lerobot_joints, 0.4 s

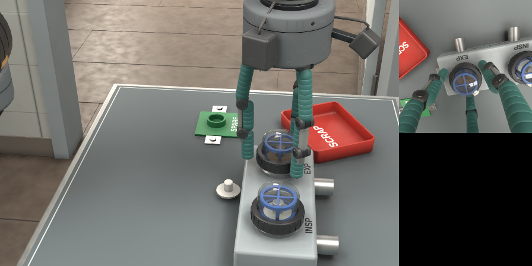R joints -24 15 26 97 -18 66 140, 571 127 72, 0 0 -100, 52 -85 0, 65. Torso joints 696. Camera 558 -514 505, -12 83 -54, 99 13 -2
{"j1.pos": -24.1, "j2.pos": 14.7, "j3.pos": 26.0, "j4.pos": 97.3, "j5.pos": -17.8, "j6.pos": 66.3, "j7.pos": 139.9, "grip.pos": 51, "t1.pos": 695.9}

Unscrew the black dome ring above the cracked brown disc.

{"j1.pos": -25.3, "j2.pos": 16.4, "j3.pos": 26.3, "j4.pos": 97.0, "j5.pos": -17.8, "j6.pos": 66.2, "j7.pos": 148.4, "grip.pos": 38, "t1.pos": 695.9}
